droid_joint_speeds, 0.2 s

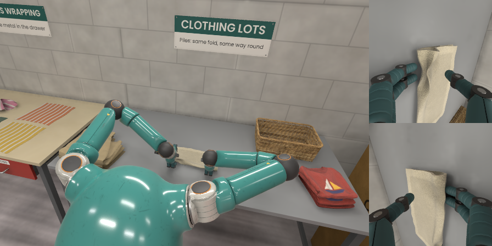R joints 108 86 -89 139 -140 69 94, 517 -223 37, 67 1 -74, -74 0 -67, 58, tips 0 -40 145, 12 35 146, -12 36 146. L joints 134 35 -104 117 -125 78 121, 518 -21 35, 67 1 -74, 74 0 67, 52, tips 0 36 145, 12 -33 146, -12 -33 146. Torso joints 358. Base. Camera -377 -259 828, 84 18 -52, 23 -97 4

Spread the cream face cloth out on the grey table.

[0.00, 0.07, 0.03, 0.15, 0.00, 0.07, 0.04, 0.44, 0.000, 0.000, 0.000, 0.000, 0.007, 0.001, 0.000, 0.007, 0.001, 0.03, -0.01, 0.04, 0.11, 0.03, 0.09, 0.08, 0.55, 0.000, 0.000, 0.000, 0.000, -0.007, -0.003, 0.000, -0.007, -0.003, 0.000, 0.000, 0.000, 0.00]
